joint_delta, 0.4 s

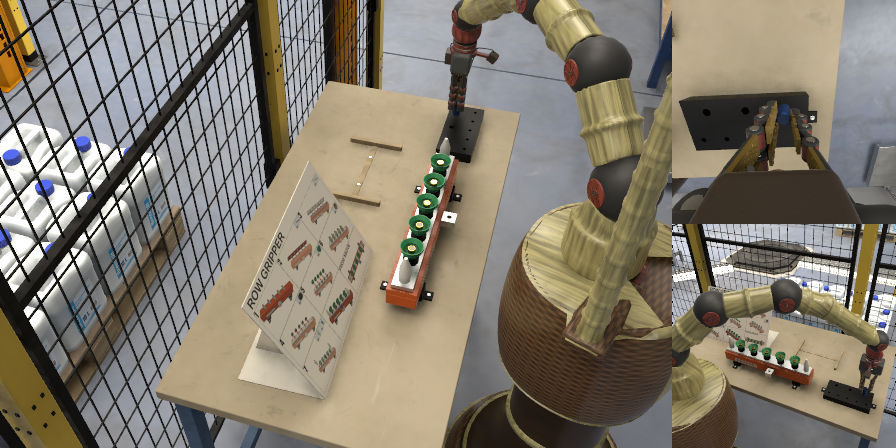R joints 38 50 24 55 0 50 -58, 624 -463 893, 1 0 -100, 34 -94 0, 18. Torso joints 303. Base. Camera -142 1054 2136, 44 -54 -72, -79 -61 -2

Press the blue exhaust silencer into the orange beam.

R500498499500500502500491
